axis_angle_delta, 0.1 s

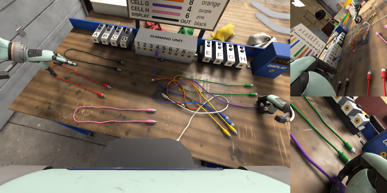R 322 -521 1, 0 0 -100, 100 -6 0, 2, tips 15 28 90, 16 48 92, 5 37 56. L 429 321 142, 8 -28 -96, -28 91 -29, 60, tips 13 11 103, 13 -87 104, 5 -37 63. Base. Head 0 57. Camera 109 0 529, 46 0 -89, 0 -100 0

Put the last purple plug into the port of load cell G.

right position: 0.1 0.1 2.1; rotation: -0.04 0.00 1.00 0.8; gripper: 0.0; thumb: 0.2 1.9 -1.1; index: 0.4 -1.9 -1.4; middle: 0.0 0.0 -0.1
left position: 0.0 0.0 0.0; rotation: -1.00 -0.08 -0.01 0.1; gripper: 6.0; thumb: 0.0 0.0 0.0; index: 0.0 -0.2 0.0; middle: 0.0 0.0 0.0
base: 0.0 0.0 0.0
